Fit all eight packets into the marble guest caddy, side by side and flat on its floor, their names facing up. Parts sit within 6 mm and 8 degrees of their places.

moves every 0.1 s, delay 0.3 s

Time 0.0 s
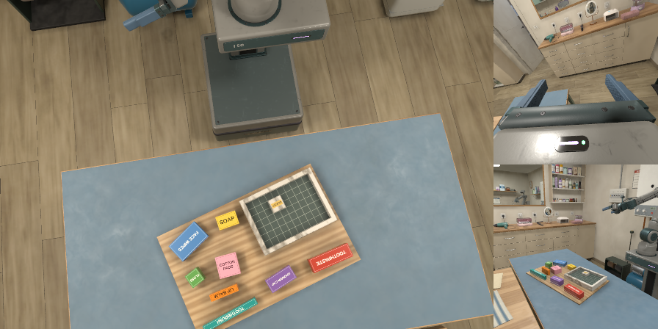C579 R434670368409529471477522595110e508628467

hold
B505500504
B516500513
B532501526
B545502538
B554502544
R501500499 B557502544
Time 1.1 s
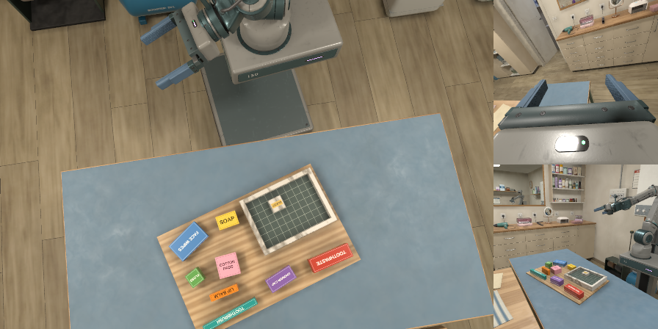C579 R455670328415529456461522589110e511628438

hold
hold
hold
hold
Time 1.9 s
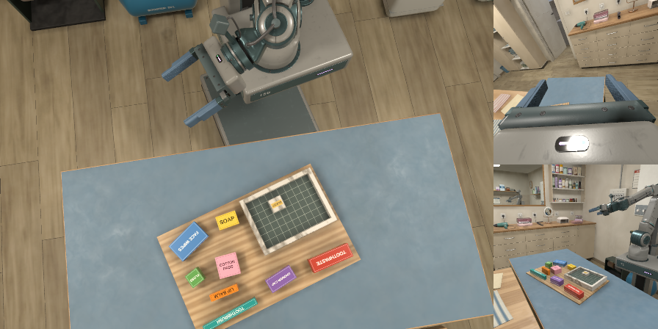C579 R463670316418529451456522587110e513628429

R501502493502498501500
R503504485505495501500e505495488
R505507476508492502500e508493481
R506511470510490502500e508491475
R507516463512487502500e508490468
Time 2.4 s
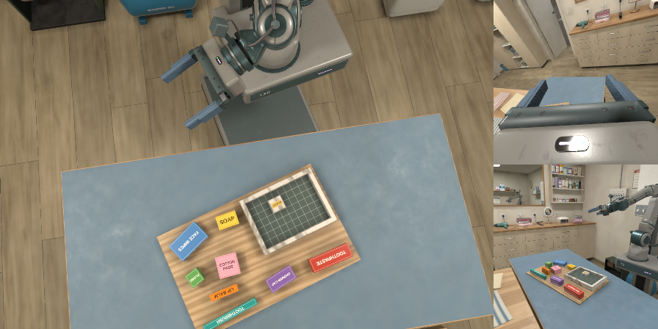C579 R463671313419530449453519586110e514627427

R509521457514484502500e507490462
R510528453516482502500e505490457
R510534451517480501500e502492452
R510540451517478500500e498494449
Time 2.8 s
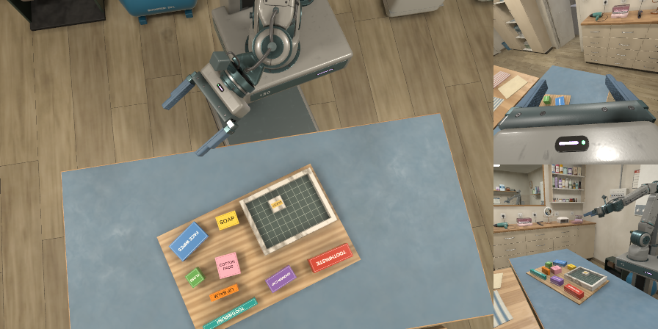C579 R467677297428537441437502578110e517623413

R511545452517476499500e494497447
R511550455516475498500
R512552459514475497500
R512552465512475495500
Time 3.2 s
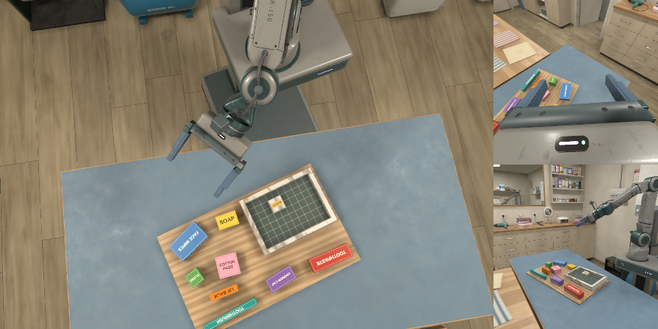C579 R471694276448553433416484552110e517620391

R512550470510475494500e475511453
R511547475508477493500e471513458
R509541481505479492500e471515463
R510535484502481492500e473515469
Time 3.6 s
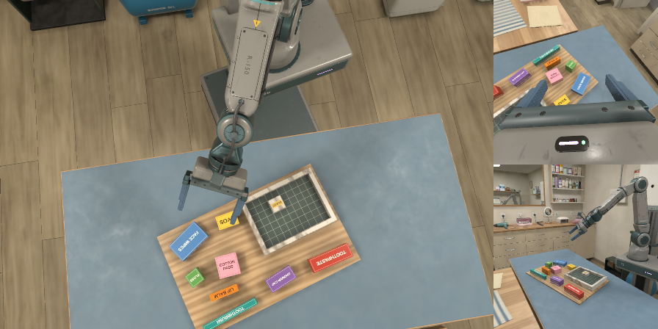C579 R476716260477568430403483515110e509623369

R509529489501483492500e474515474
R507523492500486493500e477514480
R505517494499490494500
R504512497499493496500
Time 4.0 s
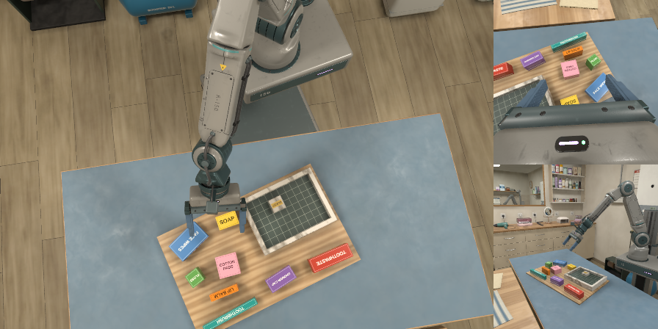C579 R480732253505573432401494486110e497630354

R502507498499495498500
R501503500500498499500
hold
hold
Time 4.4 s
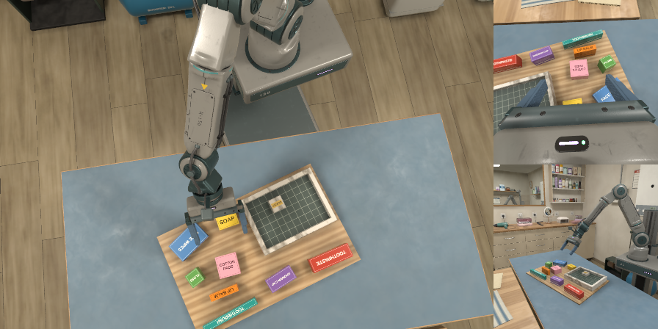C579 R482738251518572432403499474110e491634349

R500500500
R500501499500500500469
R501505495
R501511488
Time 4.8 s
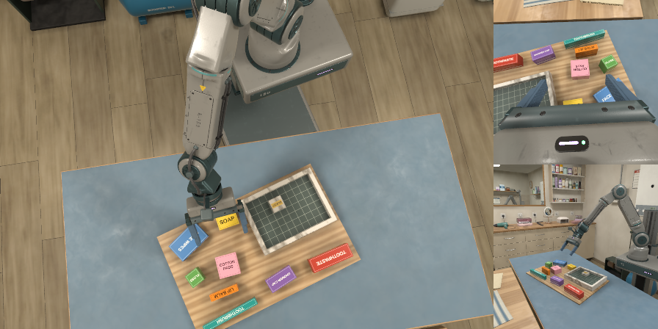C579 R482738251518572433403500474110e491634349

R502522477
R503532468499500500500
R504535466
R503532470
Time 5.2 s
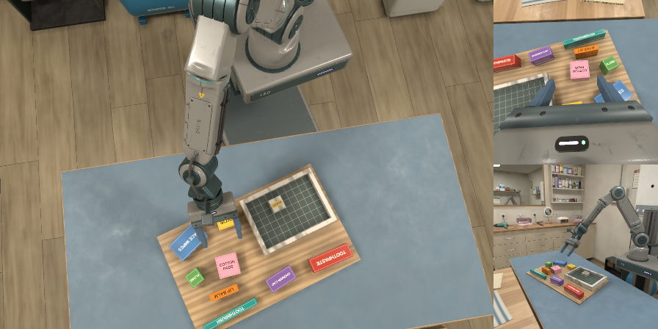C579 R482743246518572433403500474079e489638344

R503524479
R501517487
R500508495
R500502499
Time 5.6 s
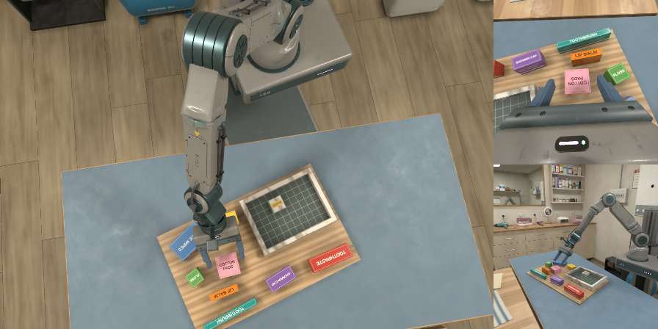C579 R484757233518571432404500474079e484649331

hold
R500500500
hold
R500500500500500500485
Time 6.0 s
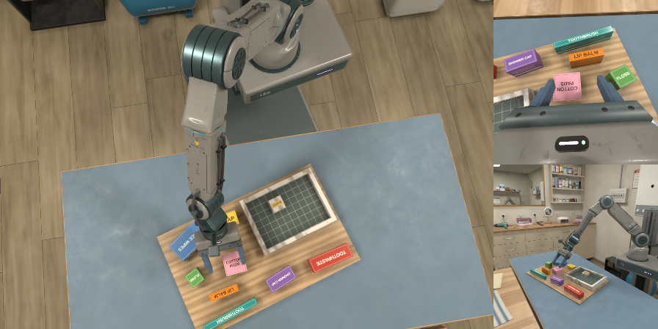C579 R484759232518571432403500474079e484651329

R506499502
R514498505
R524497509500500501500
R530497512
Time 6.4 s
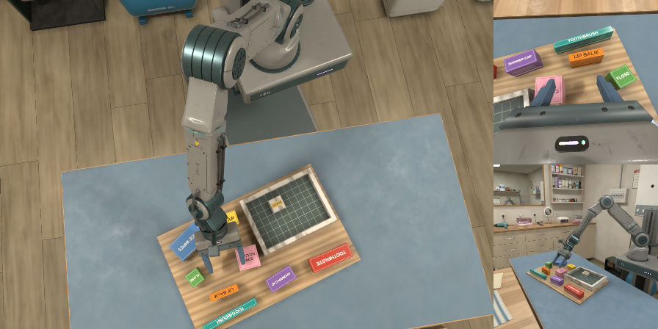C579 R485759232518571432403500474064e484651329

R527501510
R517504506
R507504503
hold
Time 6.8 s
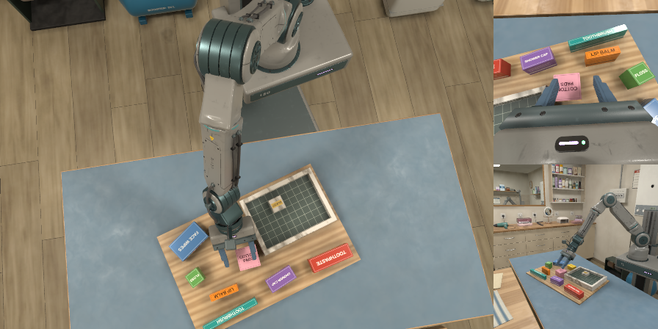C579 R496759237518571432403499474064e493647329

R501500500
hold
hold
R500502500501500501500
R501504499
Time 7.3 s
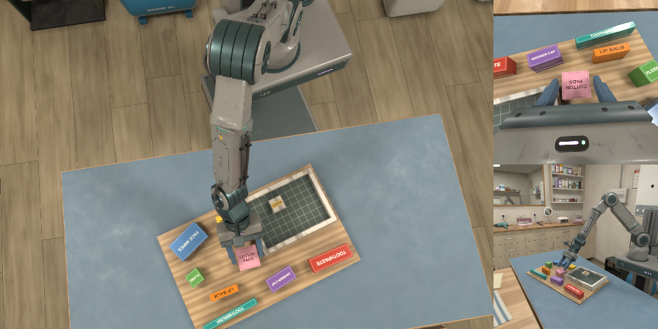C579 R498760237518571432403499474064e495647329

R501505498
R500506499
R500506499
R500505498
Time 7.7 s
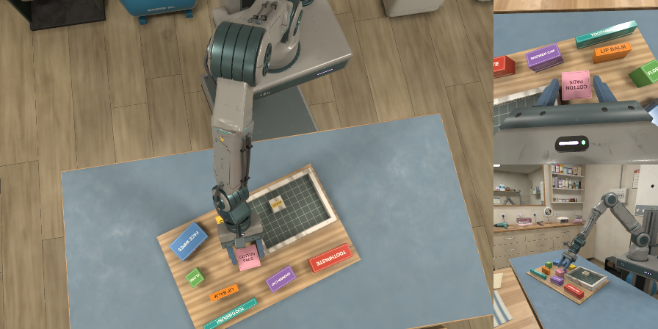C579 R498761237517572433403498474064e496648327

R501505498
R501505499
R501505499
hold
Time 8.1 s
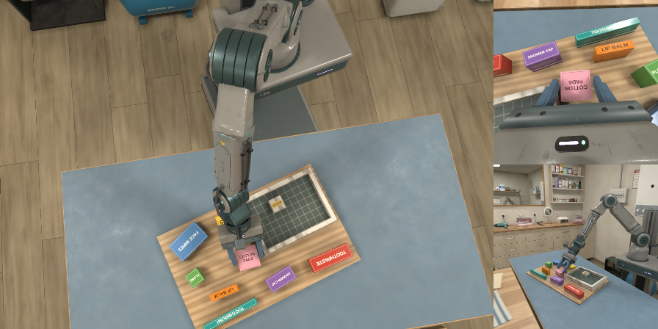C579 R498764236517572433403498474064e496649326

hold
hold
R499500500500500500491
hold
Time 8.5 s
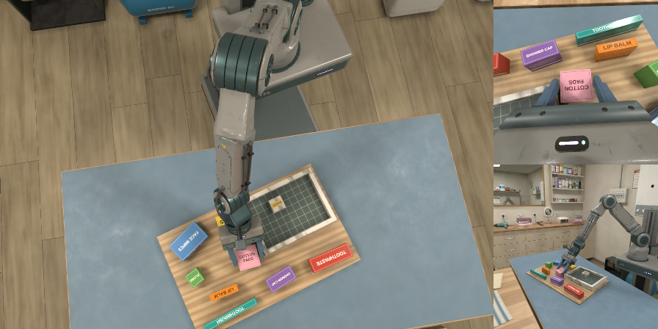C579 R499765236517572433403499474064e496650325

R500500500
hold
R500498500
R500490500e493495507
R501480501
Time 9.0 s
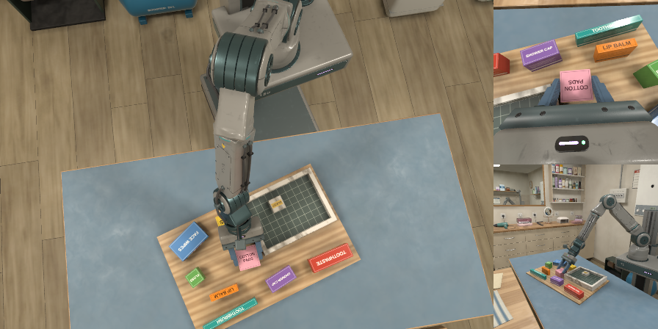C579 R498765236517572433403499474058e496650325

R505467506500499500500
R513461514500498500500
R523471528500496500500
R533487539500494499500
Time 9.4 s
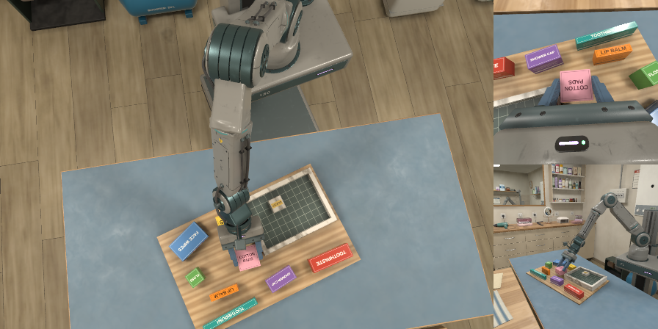C579 R499757237517572433404499473058e494645331

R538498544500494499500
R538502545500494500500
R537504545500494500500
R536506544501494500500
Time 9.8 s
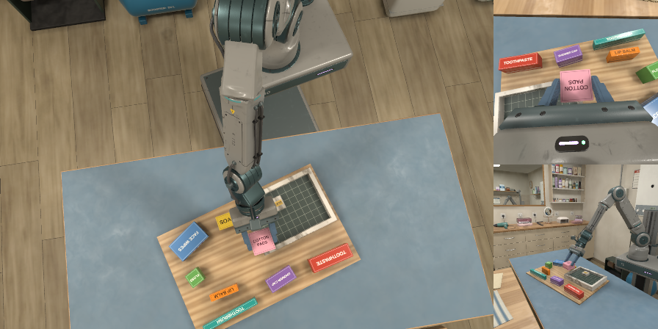C579 R512749252523572434406499467058e502635342

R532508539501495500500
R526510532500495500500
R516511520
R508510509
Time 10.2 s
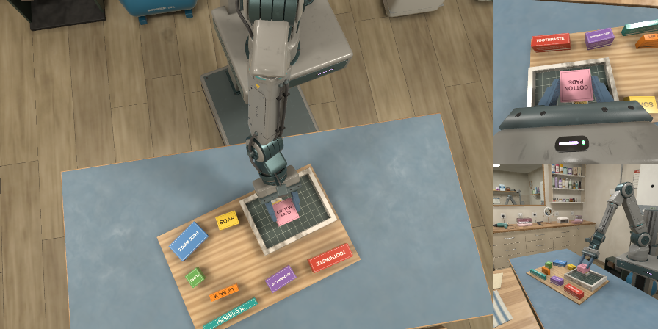C579 R527751270528572436409499459058e511631348

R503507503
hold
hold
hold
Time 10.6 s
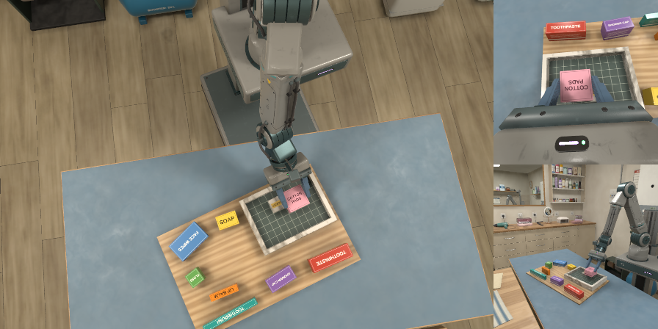C579 R532755276529572437410499457058e514631346

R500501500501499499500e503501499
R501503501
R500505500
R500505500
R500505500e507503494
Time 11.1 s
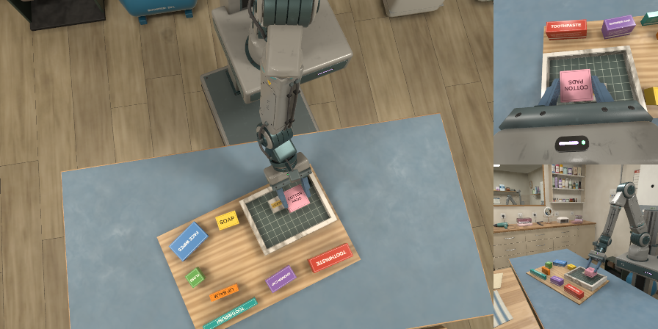C579 R532756276531572438410500456058e515632345

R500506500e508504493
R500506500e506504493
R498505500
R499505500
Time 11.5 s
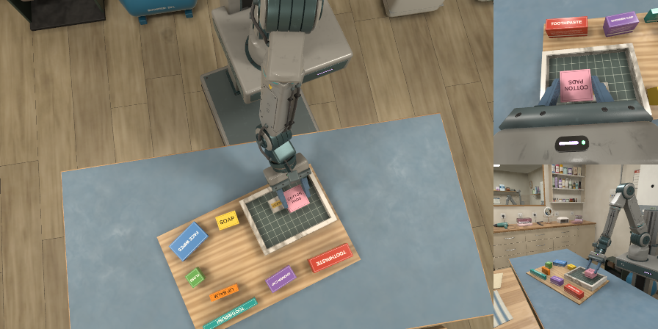C579 R532758276531572438410500456058e517633343

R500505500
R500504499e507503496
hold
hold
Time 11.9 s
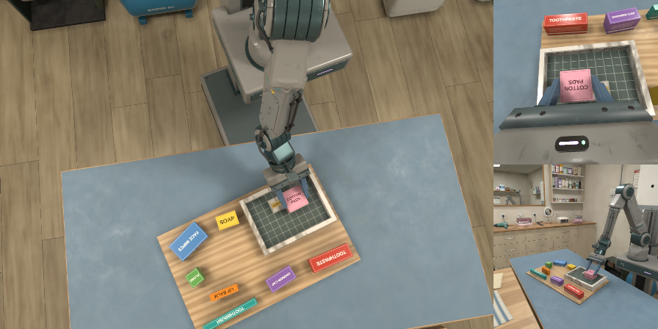C579 R532760276531572438410500456058e518635340

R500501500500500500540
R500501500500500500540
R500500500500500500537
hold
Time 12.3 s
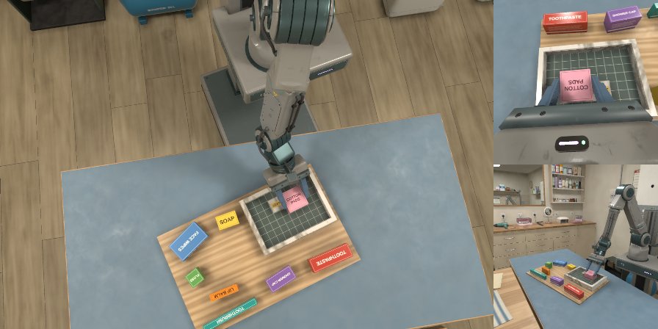C579 R532761276531572438410500456058e520635340

hold
R500495500
R500486500
R499478492
